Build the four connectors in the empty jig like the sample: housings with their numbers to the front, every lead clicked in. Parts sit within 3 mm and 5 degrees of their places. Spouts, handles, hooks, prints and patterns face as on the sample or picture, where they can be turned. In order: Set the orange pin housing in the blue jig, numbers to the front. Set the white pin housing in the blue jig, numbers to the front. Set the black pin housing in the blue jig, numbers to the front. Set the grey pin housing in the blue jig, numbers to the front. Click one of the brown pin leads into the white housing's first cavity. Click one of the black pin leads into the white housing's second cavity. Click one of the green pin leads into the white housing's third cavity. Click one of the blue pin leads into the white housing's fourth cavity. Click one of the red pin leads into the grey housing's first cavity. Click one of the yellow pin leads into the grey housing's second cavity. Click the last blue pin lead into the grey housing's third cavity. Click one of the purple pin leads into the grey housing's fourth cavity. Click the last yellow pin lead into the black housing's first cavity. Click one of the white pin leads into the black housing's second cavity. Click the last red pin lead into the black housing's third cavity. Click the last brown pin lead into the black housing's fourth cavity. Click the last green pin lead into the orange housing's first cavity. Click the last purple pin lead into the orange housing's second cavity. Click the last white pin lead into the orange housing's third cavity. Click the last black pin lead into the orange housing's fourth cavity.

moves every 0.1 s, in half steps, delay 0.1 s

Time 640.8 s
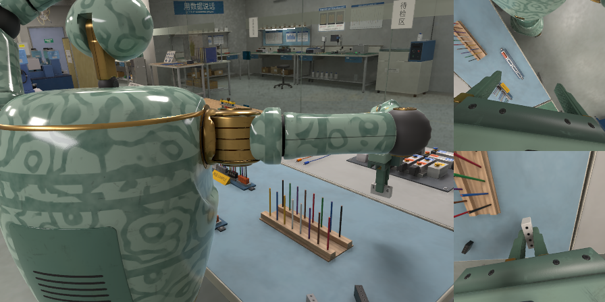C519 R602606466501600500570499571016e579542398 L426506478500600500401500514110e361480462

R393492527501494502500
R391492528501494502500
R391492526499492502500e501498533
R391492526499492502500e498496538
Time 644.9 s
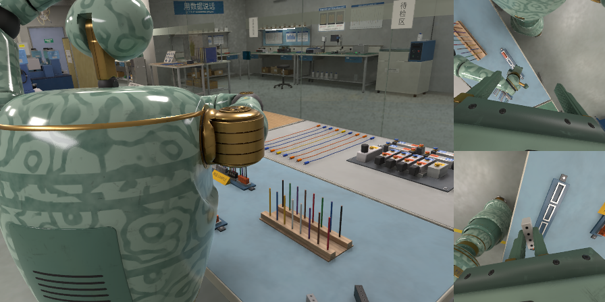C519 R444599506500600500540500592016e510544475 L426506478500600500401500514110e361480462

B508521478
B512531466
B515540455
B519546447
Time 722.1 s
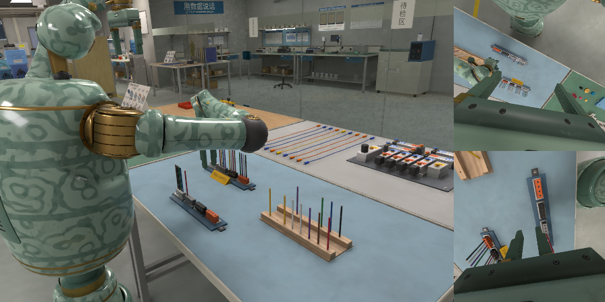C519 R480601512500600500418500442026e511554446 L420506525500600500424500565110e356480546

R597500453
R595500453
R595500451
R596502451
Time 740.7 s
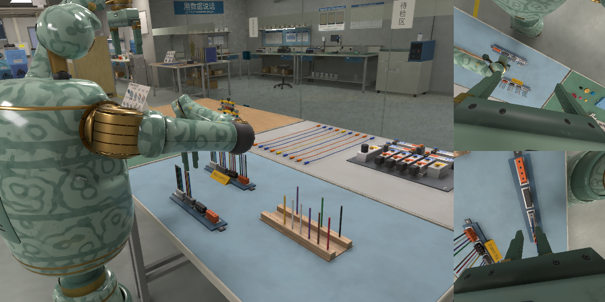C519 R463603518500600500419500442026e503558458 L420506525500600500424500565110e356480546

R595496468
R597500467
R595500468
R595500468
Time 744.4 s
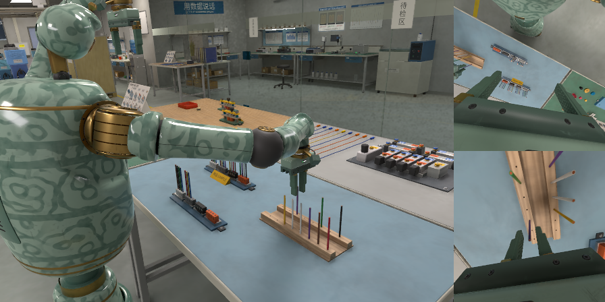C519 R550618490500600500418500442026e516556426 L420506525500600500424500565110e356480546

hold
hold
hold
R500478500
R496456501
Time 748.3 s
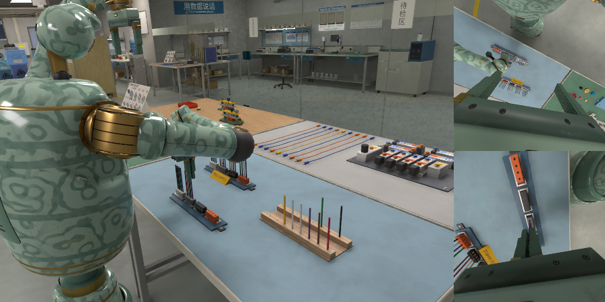C519 R460613517500600500418501442004e502564457 L420506525500600500424500565110e356480546

R499512498
hold
hold
R500506500
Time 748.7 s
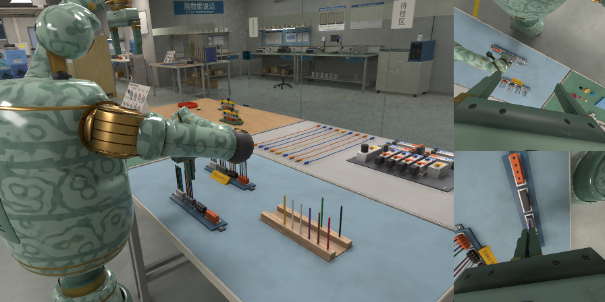C519 R460614517501600501418501443004e502565457 L420506525500600500424500565110e356480546

R500502500498500501522
R500500500
hold
R499496498
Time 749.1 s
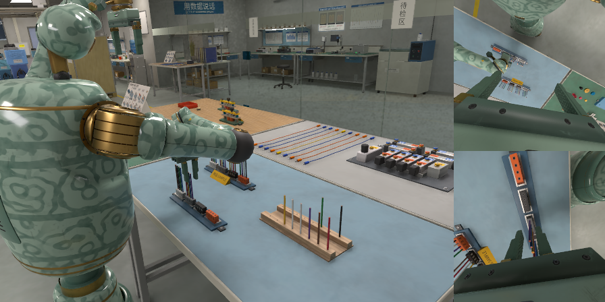C519 R460614517500600499418500443026e502565458 L420506525500600500424500565110e356480546

hold
hold
hold
R500480500
R503460497
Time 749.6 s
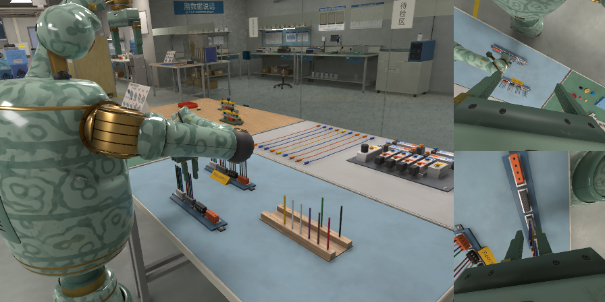C519 R460614517500600500418500443026e502565458 L420506525500600500424500565110e356480546

R518442489
R538436479
R563456464
R583486455
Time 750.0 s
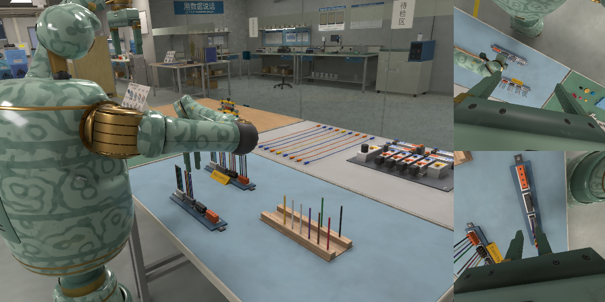C519 R465603515500600500418500442026e505557455 L420506525500600500424500565110e356480546

R590498450
R588500449
R588500451
R590500450
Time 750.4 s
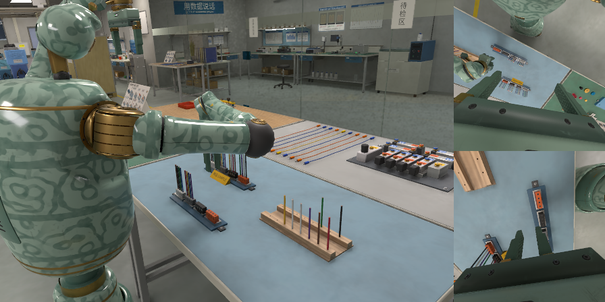C519 R481601506500600500418500442026e514554438 L420506525500600500424500565110e356480546

R590502450
R588502451
R590500450
R588500451
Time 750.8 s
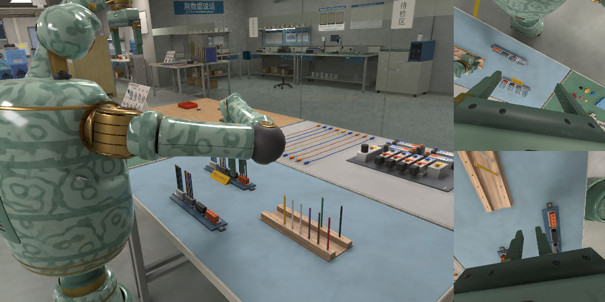C519 R504601493500600500418500442026e517552421 L420506525500600500424500565110e356480546

R588500451
R588500451498500499500
R586506452
R579516456499500498500
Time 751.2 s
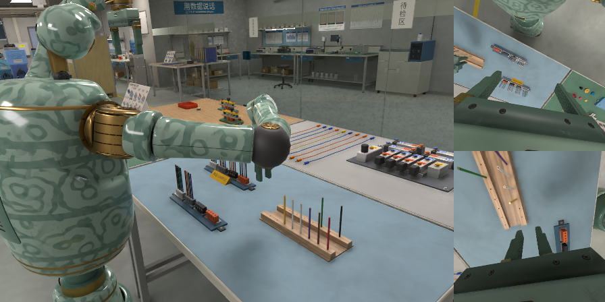C519 R524601482499600500418500442026e517549410 L420506525500600500424500565110e356480546

R554532469
R527542484
R509532495
R500516500
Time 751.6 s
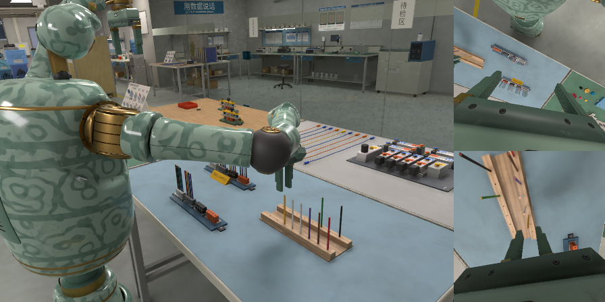C519 R536607475500600500418500442026e516551405 L420506525500600500424500565110e356480546

R498506501
hold
hold
hold
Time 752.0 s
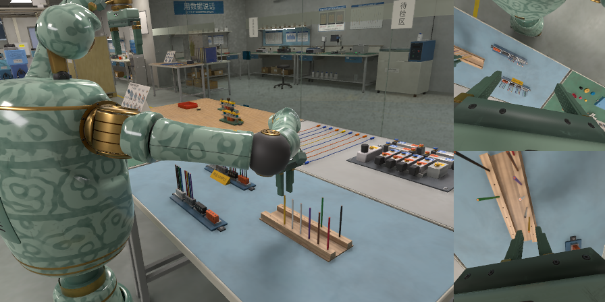C519 R537610475500600500418500442026e516552405 L420506525500600500424500565110e356480546

hold
R500514500
R502532499
R504536499
R501530498
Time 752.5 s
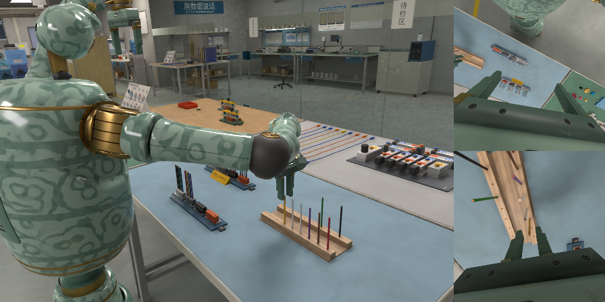C519 R537615475500600500418500442026e516553406 L420506525500600500424500565110e356480546

R498516499
hold
hold
R500498500500500500474
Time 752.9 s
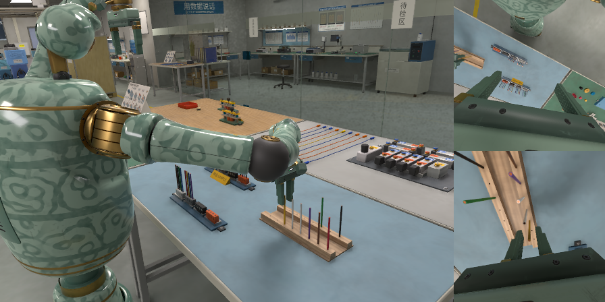C519 R537618475500600500418500442026e516555406 L420506525500600500424500565110e356480546

hold
R500500500
hold
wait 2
R500480500
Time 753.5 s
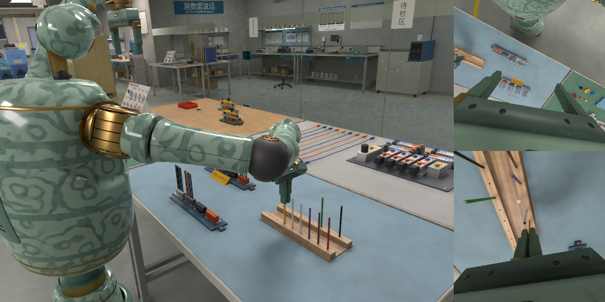C519 R537618475500600500418500442004e516555406 L420506525500600500424500565110e356480546

R496458501
R480440510
R458436520
R432454531
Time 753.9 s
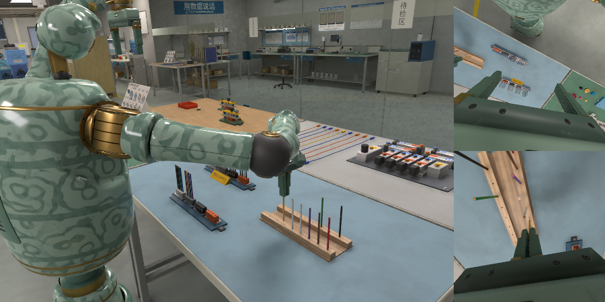C519 R535610476500600500418500442004e516552406 L420506525500600500424500565110e356480546

R412476541
R405488547
R403492547
R401492546
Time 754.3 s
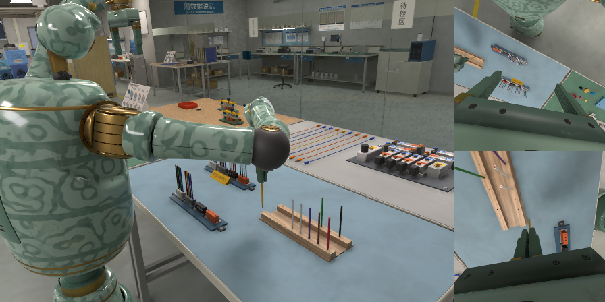C519 R518603485501600500418500442004e517551412 L420506525500600500424500565110e356480546

R403492545
R403492547502500501500
R403492545
R401492546
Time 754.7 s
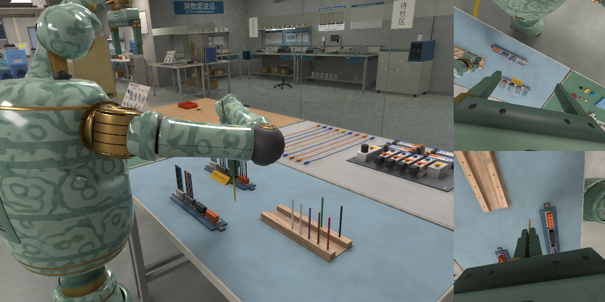C519 R496601495501600500418500442004e516554426 L420506525500600500424500565110e356480546

R404492545
R405496547
R412504543
R438526530
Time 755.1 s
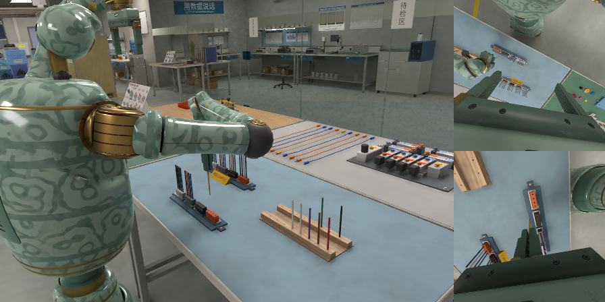C519 R477600504501600500418500442004e511556444 L420506525500600500424500565110e356480546

R466542513
R488536503
R498520499
hold
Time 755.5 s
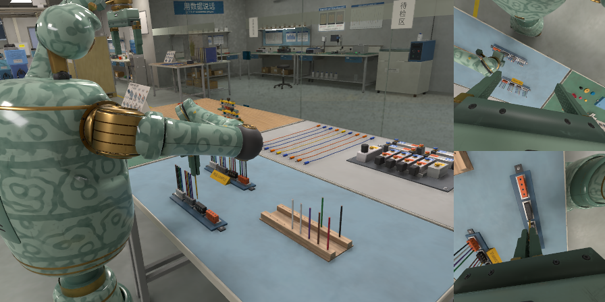C519 R465607510500600500418500442004e507561451 L420506525500600500424500565110e356480546

R500500500
hold
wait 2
R498506501
R498510501
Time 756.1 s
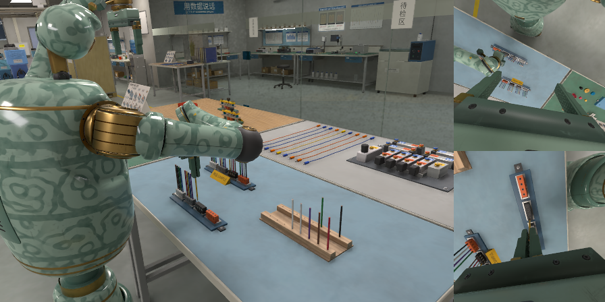C519 R465608510500600500418500442004e507562451 L420506525500600500424500565110e356480546

R498512501
R499512498
R499512498
R500514500
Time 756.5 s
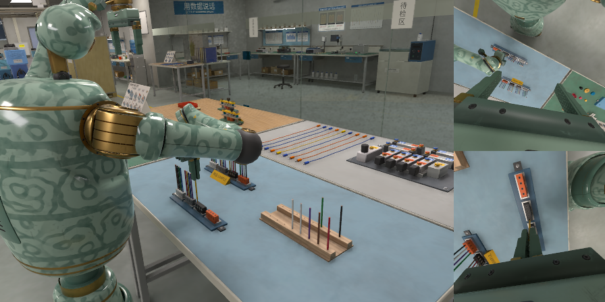C519 R465611510501600500418500442004e506563450 L420506525500600500424500565110e356480546

R500518500
R500518500
R500516500
R500512500
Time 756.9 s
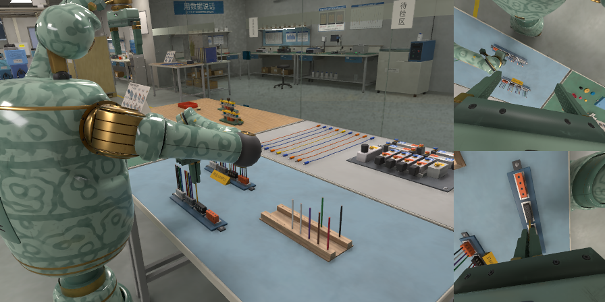C519 R465614510501600500418500442004e506565450 L420506525500600500424500565110e356480546

hold
hold
R499506498
R499502498501500502522
R500500500
